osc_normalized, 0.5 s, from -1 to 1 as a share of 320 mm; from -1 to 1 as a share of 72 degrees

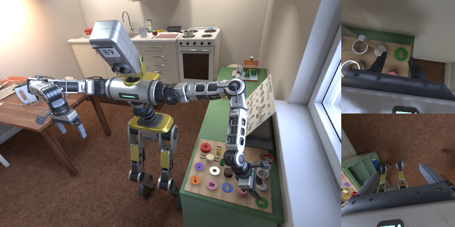R 373 -155 306, 0 0 -100, 0 -100 0, 110. L 288 656 80, -4 55 -83, 99 -6 -8, 60. Base. Camera 799 527 831, -74 -33 -59, -34 94 -10

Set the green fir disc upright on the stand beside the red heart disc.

[0.000, 0.000, 0.000, 0.000, 0.000, 0.000, -1.00, 0.032, 0.092, -0.015, 0.017, -0.053, 0.042, -0.08, 0.000, 0.000, 0.000]
